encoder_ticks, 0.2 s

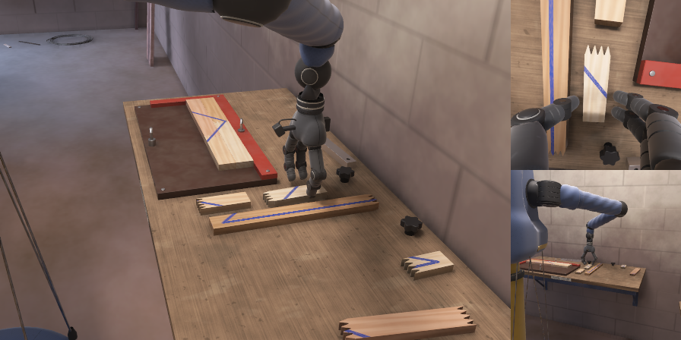R joints 84 44 -106 92 -70 -5 54, 782 -319 865, 0 1 -100, 11 99 1, 57, tips 0 -40 177, 15 39 178, -15 39 178. Torso joints 824. Base. Camera 203 -1236 1475, 39 79 -48, 90 -43 2
3005,2552,842,3095,1256,1993,2659,57,0,-40,177,15,39,178,-15,39,178,824,0,0,2048

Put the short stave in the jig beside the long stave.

2993,2547,835,3084,1273,1986,2653,57,0,-41,177,15,39,178,-15,38,178,826,0,0,2048
